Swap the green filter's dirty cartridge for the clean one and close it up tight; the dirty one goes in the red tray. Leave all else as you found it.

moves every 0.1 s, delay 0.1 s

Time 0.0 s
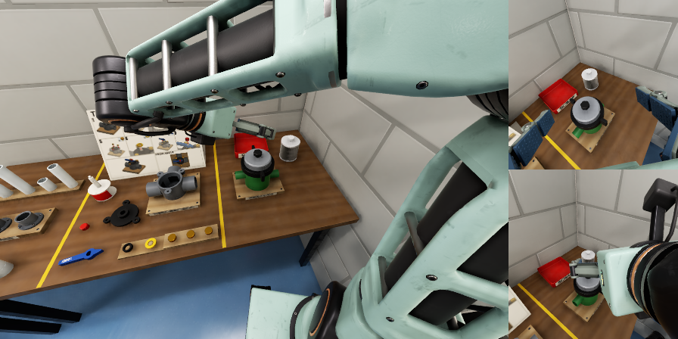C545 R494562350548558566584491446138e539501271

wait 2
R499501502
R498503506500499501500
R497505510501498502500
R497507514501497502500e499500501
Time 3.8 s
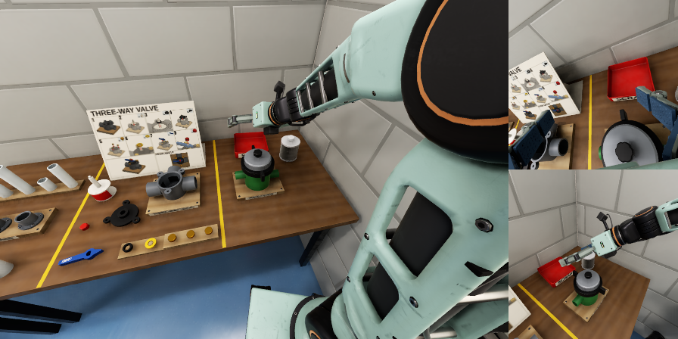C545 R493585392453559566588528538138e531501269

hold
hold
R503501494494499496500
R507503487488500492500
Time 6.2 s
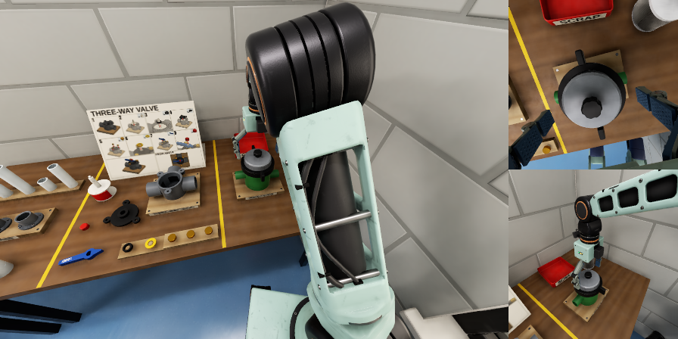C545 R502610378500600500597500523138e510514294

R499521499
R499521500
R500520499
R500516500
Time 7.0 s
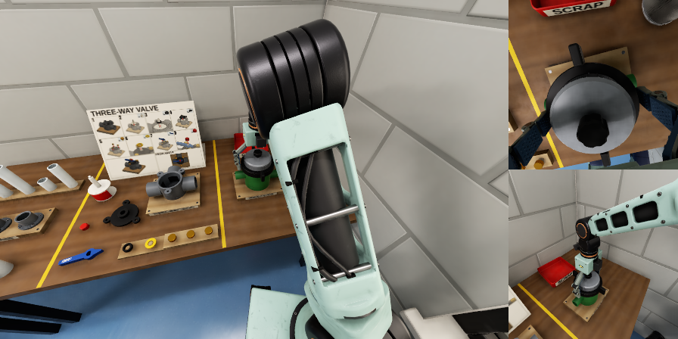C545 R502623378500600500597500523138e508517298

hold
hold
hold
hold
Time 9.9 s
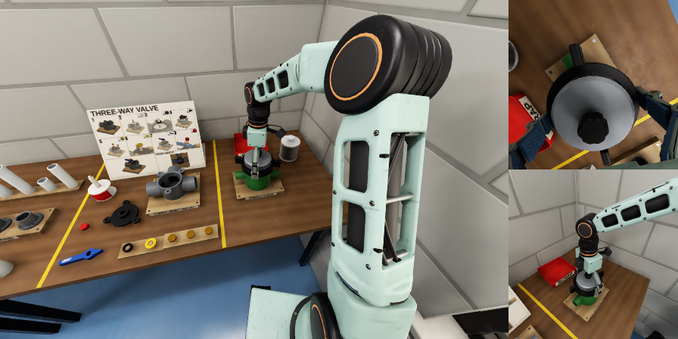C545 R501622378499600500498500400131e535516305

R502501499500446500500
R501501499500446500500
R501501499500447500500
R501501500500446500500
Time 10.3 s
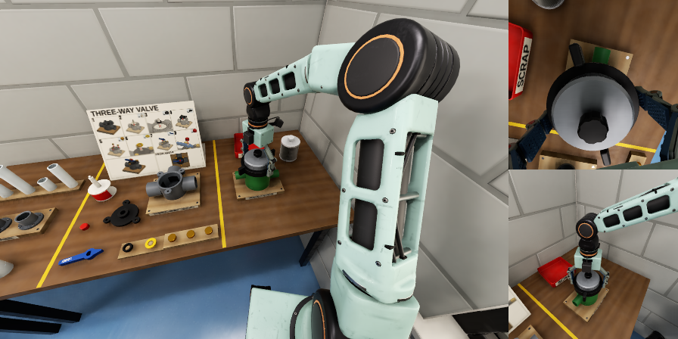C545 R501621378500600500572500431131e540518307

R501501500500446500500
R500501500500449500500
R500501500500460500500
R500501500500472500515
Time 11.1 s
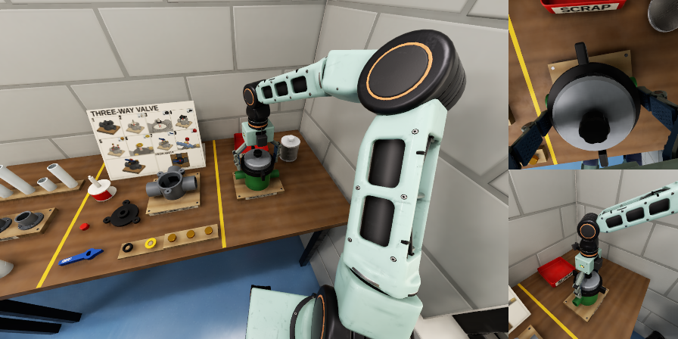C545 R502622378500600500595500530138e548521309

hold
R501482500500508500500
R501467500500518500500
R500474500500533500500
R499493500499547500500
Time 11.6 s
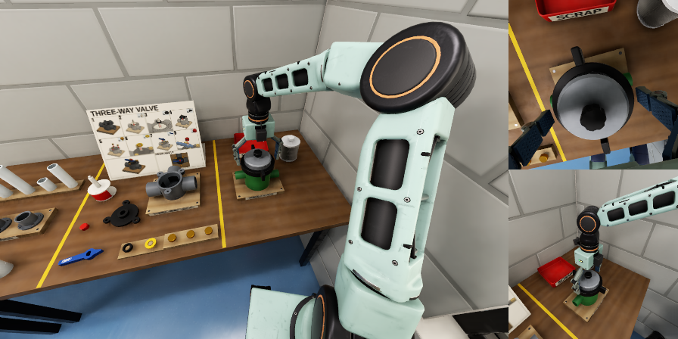C545 R502614378500600501599500517138e547518306

R500500501499554500500
R500500500500554500500
R500500500501553500500
R500500500500554500500
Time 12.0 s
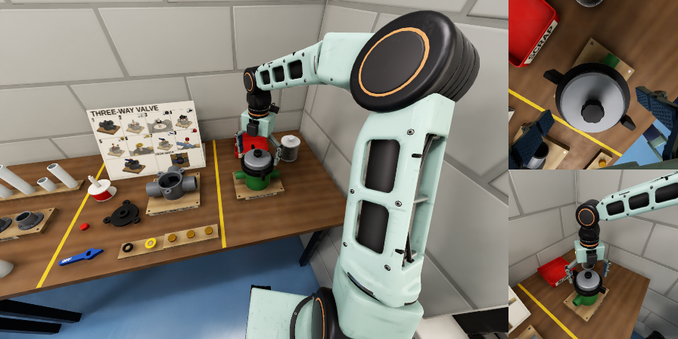C545 R502612378500600500583500445138e542516304

R500499500500554500500
R500500500500554500500
R500500500500554500500
R500500500500553500500
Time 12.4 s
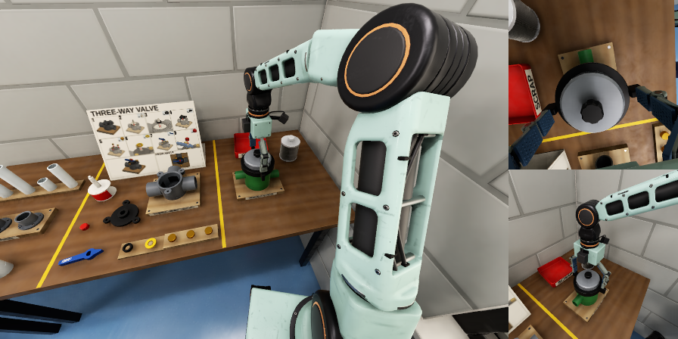C545 R502612378500600500515500401138e537514302

R500500500500553500500
R500500500500553500500
R500500500500553500500
R500500500500554500500
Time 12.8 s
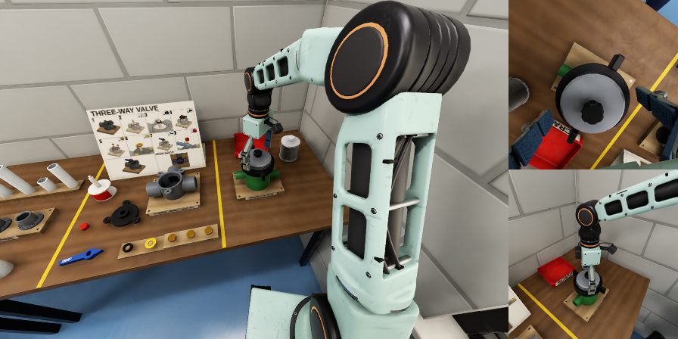C545 R502612378500600500438500421138e532513300

R500500500500553500500
R500500500500553500500
R500500500500554500500
R500500500500554500500
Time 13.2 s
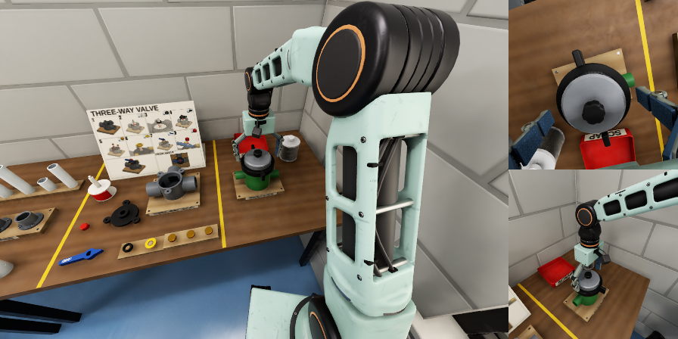C545 R502612378500600500400500492138e528513299

R500500500500554500500
R501500500500553500500
R500500500500553500500
R500500500500553500500
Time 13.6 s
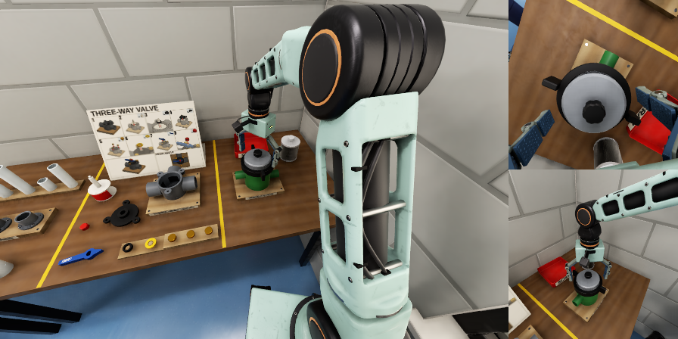C545 R502612378500600500426500568138e524512298

R500500500500553500500
R500500500500554500500
R500500500500555500500
R500500500500554500500
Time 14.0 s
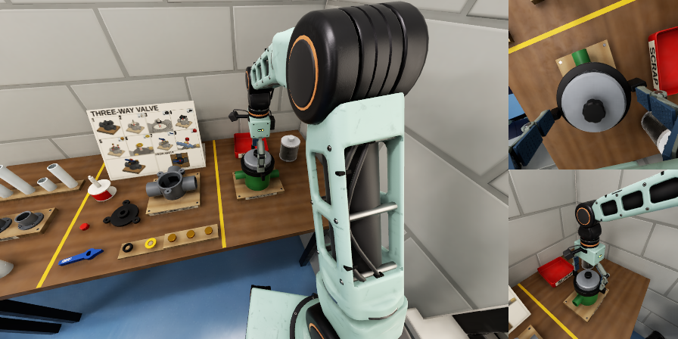C545 R502612378500600500498500600138e520513297

R500500500500554500500
R500500500500554500500
R500500500500554500500
R500502500500551500500
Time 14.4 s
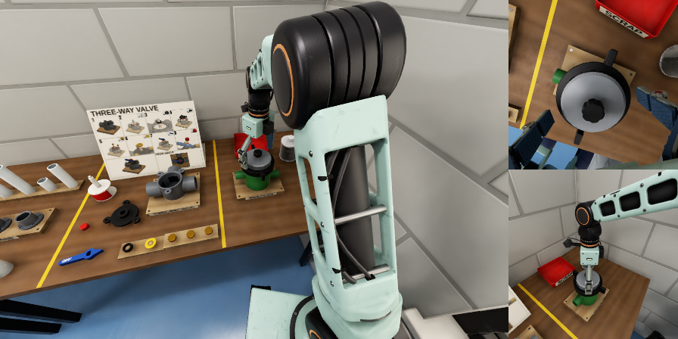C545 R502612378500600500573500569138e515513296

R500509500500539499500e482505500
R500516500500524499500e471510500
R500521500500511500500e471512501
R500520500500503500500e480510502
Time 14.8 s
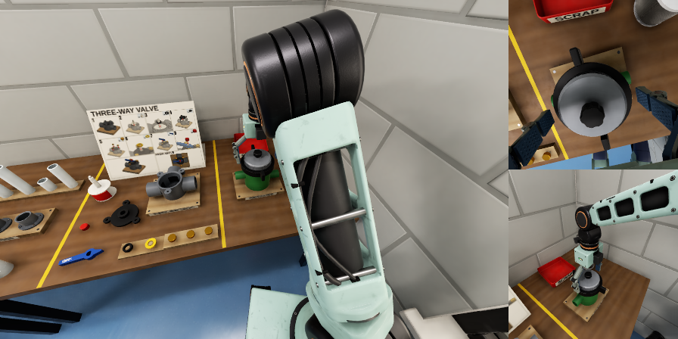C545 R502616378500600500599500516138e507516295

R501512500e491506502
hold
hold
R500500500500500500481
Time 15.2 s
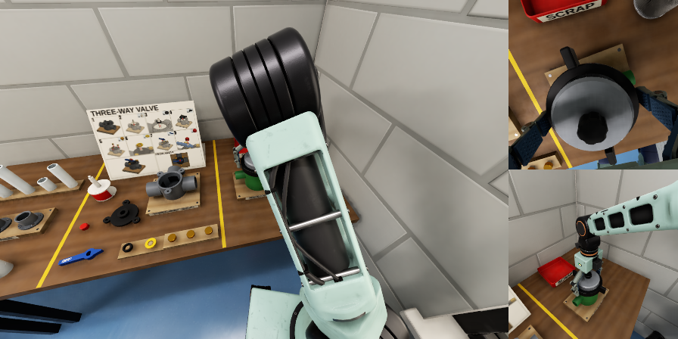C545 R502621378500600500599500513138e502519296

hold
hold
hold
hold
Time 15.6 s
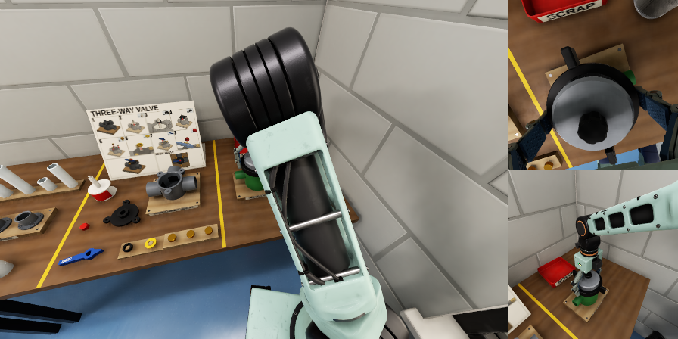C545 R502621378500600500599500513131e502519296

hold
R501500500500478500500
R501500500500456500500
R501500500500449500500
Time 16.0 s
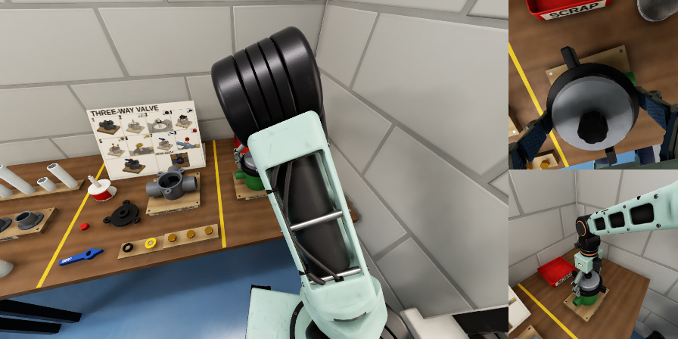C545 R502621378500600500597500526131e503518296

R500500500500448500500
R500500500500449500500
R500500500500449500500
R500500499500448500500
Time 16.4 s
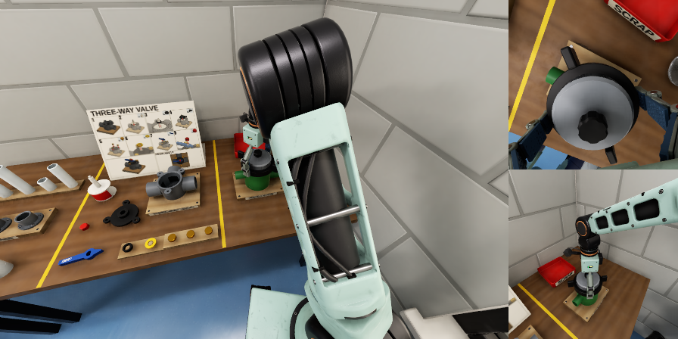C545 R502621378500600500550500586131e509516297

R500500499500448500500
R500500499500448500500
R499500499500449500500
R499500498500449500500
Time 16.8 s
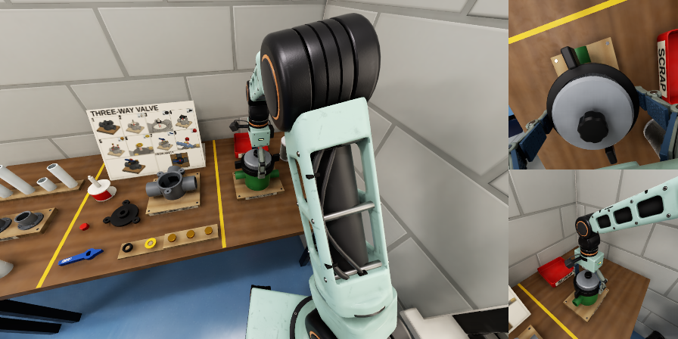C545 R502621378500600500474500597131e514515298

R499500498499449500500
R500500498499448500500
R500500498499449500500
R500500497499449500500
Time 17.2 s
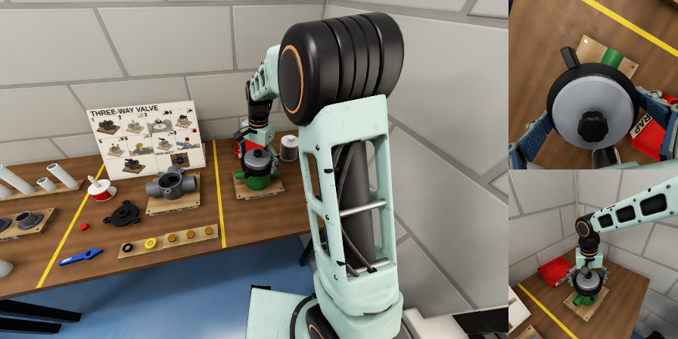C545 R502621378500600501413500550131e519514299

R500500497499449500500
R500500497499449500500
R500500497499448500500
R501500497499448499500
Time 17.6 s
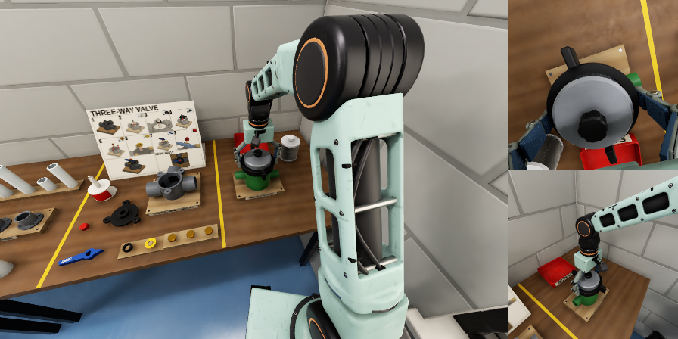C545 R502621378500600501403500475131e524514300

R501500497499449499500
R501500497499450499500
R501501498499448499500
R501500498500449499500
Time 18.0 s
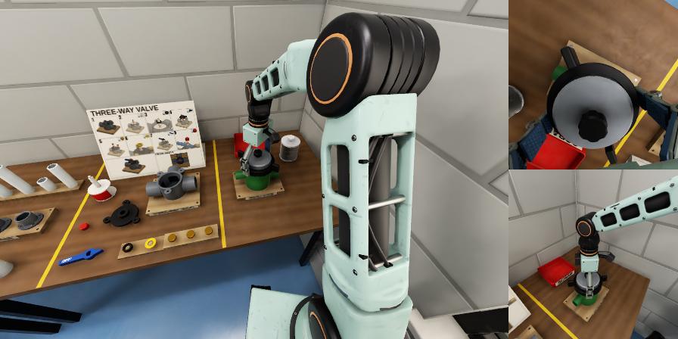C545 R501621378499600500450500414131e528515302

R502500498500449499500
R502501498500449500500
R501501499500448500500e507501502
R501501499500449500500
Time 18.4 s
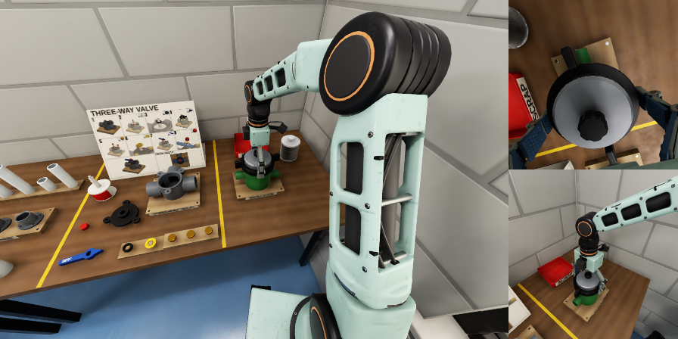C545 R502620378500600500525500403131e533515303

R501501499500449500500
R501501499500449500500
R501501499500449500500
R501501500500449500500
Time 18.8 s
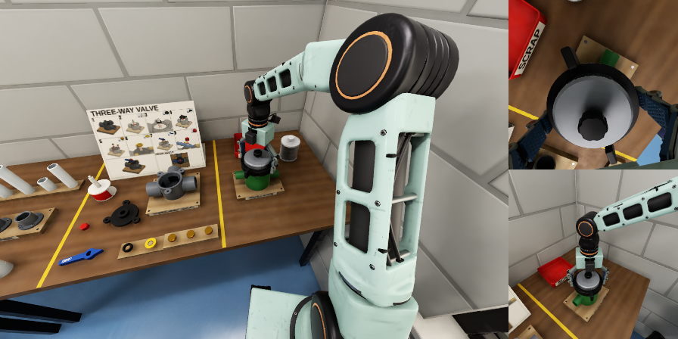C545 R502620378500600500586500450131e537516305

R500501500500451500500
R500501500500461500500
R500501500500473500515
R500501500500486500500
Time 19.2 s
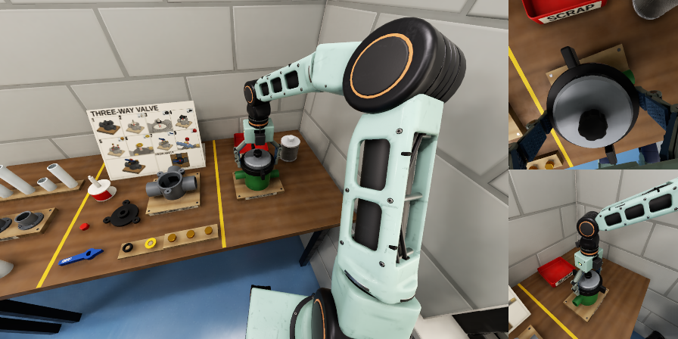C545 R502620378500600500598500518131e542517306

hold
hold
hold
hold
R500491500
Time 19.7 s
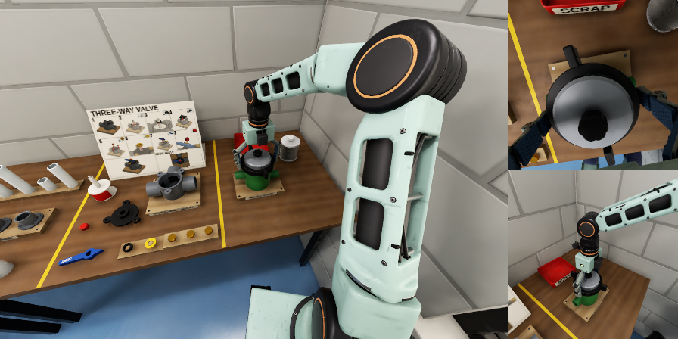C545 R502620378500600500595500530138e543518307

R500482500501501500500
R500480500506504500500
R500483501511507501500
R500484501513509502500
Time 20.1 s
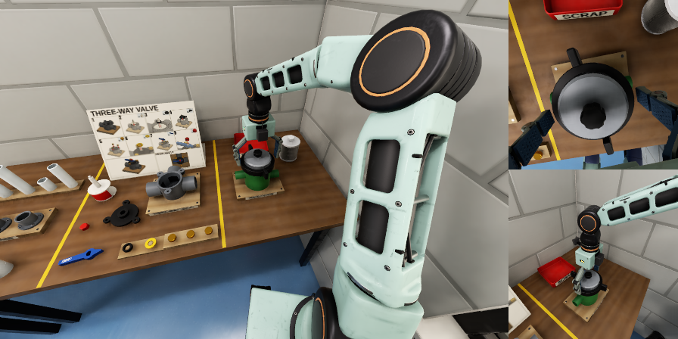C545 R502615378500600504596499527138e542515302

R500483501514510502460
R500484501515510502460
R500484500515510501460
R500484499515510501460
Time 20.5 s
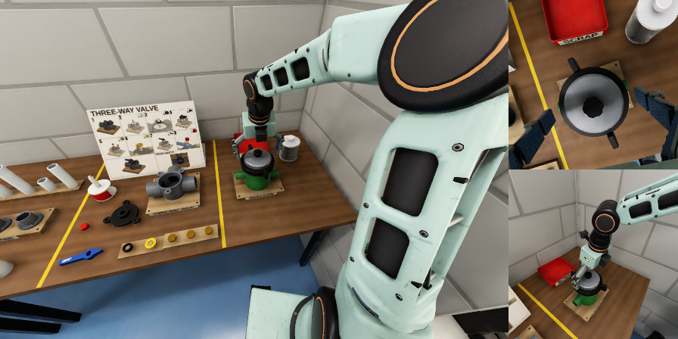C545 R502608378499597525599498513130e540507288

R500485497515510501460
R500487494515510501460
R499490491514509502469
R499494493508505501500
